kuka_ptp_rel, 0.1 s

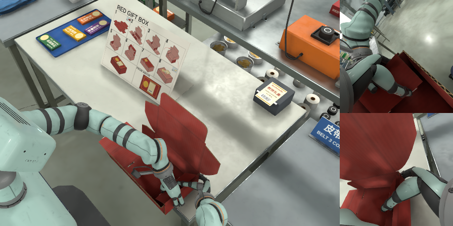R joints 30 51 -42 104 83 -36 85, 475 -100 863, -11 93 -35, 90 -6 -44, 81, tips 12 -6 103, 18 89 104, 4 90 105. L joints 61 19 -64 92 85 -69 3, 390 -109 840, 0 1 -100, 2 100 1, 50, tips 15 3 104, 18 -59 105, 3 -60 105. Torso joints 254. Base. Camera 87 -444 1870, 42 46 -78, 73 -68 -1

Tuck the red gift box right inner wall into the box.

R: PTP_REL {A1 0.02, A2 0.06, A3 0.03, A4 0.13, A5 -0.06, A6 -0.06, A7 0.18}
R: SET_thumb({thumb_x 4.6, thumb_y -3.9, thumb_z 1.5})
L: PTP_REL {A1 0.07, A2 -0.16, A3 -0.03, A4 -0.12, A5 -0.04, A6 0.00, A7 0.07}
L: GRIP(35.4)
